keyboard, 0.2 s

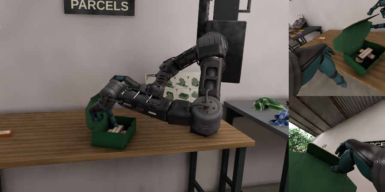R -149 332 1409, -90 42 10, -41 -91 9, 45, tips 15 20 125, 24 81 123, 7 78 125, -10 41 63. L -162 419 1157, 17 91 38, 87 4 -50, 72, tips 15 12 123, 15 -106 123, 6 -43 74, -10 -40 66. Base. Camera 597, 1 25 97, 100 -3 0

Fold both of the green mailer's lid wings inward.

R> d19 r11 s4 l2 z7 index 0 -5 2 middle 0 -1 0 ring 0 0 1
